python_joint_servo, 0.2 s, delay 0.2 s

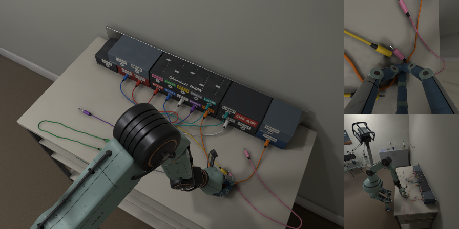R joints 21 44 118 34 -36 57, 457 -291 17, 43 -56 -71, -46 -81 36, 2, tips 0 -8 147, 8 4 148, -8 6 148. Torso joints 234. Base. Camera 63 -262 1046, 46 24 -86, 48 -88 2
arm.servo_j([0.362, 0.772, 2.063, 0.593, -0.625, 0.994])
arm.gripper.move(0.002)
arm.move_thumb(0.000, -0.008, 0.147)
arm.move_index(0.008, 0.004, 0.148)
arm.move_middle(-0.008, 0.006, 0.148)
torso.move(0.234)
base.move(0.000, 0.000, 0.000)

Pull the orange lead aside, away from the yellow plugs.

arm.servo_j([0.363, 0.728, 2.069, 0.625, -0.592, 0.954])
arm.gripper.move(0.000)
arm.move_thumb(0.000, 0.000, 0.145)
arm.move_index(-0.001, 0.000, 0.144)
arm.move_middle(0.001, -0.001, 0.144)
